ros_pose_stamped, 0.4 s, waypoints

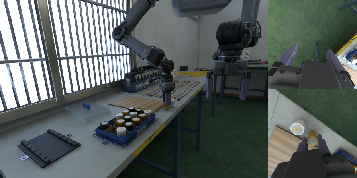R 202 -186 49, 0 0 -100, 91 42 0, 34. L 463 33 170, 0 0 -100, 0 -100 0, 94. Base. Camera 1025 -135 332, -93 -27 -24, -27 96 -6
right_pose: {position: {x: 0.2019, y: -0.1856, z: 0.0487}, orientation: {x: -0.537, y: -0.843, z: -0.001, w: 0.002}}
right_gripper: {position: 0.0344}
left_pose: {position: {x: 0.4630, y: 0.0332, z: 0.1703}, orientation: {x: 1.000, y: 0.000, z: 0.000, w: 0.000}}
left_gripper: {position: 0.0940}
base: {forward: 0.0000, left: 0.0000, turn_left: 0.000}

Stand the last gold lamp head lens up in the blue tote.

right_pose: {position: {x: 0.2152, y: -0.1940, z: 0.1051}, orientation: {x: -0.537, y: -0.843, z: -0.002, w: 0.001}}
right_gripper: {position: 0.0000}
left_pose: {position: {x: 0.4630, y: 0.0332, z: 0.1705}, orientation: {x: 1.000, y: 0.000, z: 0.000, w: 0.000}}
